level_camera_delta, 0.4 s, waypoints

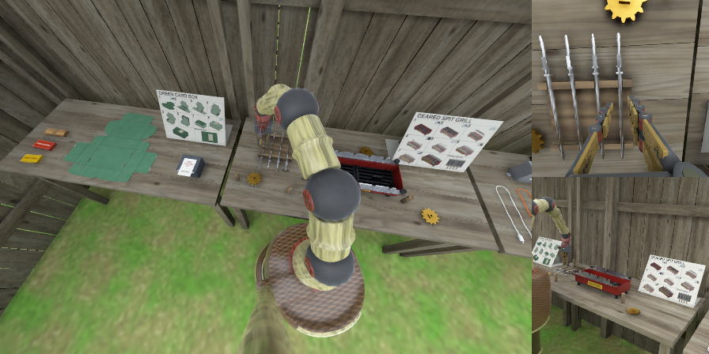R -11 857 677, 0 100 0, -99 0 17, 30. Base. Camera 922, 0 88 47, 100 0 0

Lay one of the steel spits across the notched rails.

R501528500500500500500 B500500500
